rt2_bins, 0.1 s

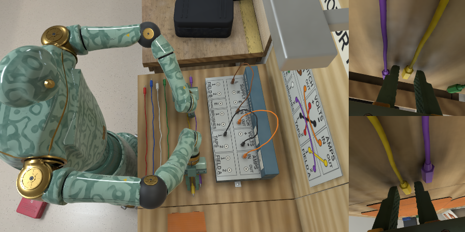R 507 -236 18, -1 -70 -71, 100 0 -1, 23. L 508 208 17, 0 70 -71, -100 0 0, 23. Base. Camera 513 -391 1109, -5 39 -92, 100 -6 -8

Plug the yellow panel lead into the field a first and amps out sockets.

0 128 128 128 128 128 128 202 128 128 128 128 128 128 202 128 128 128
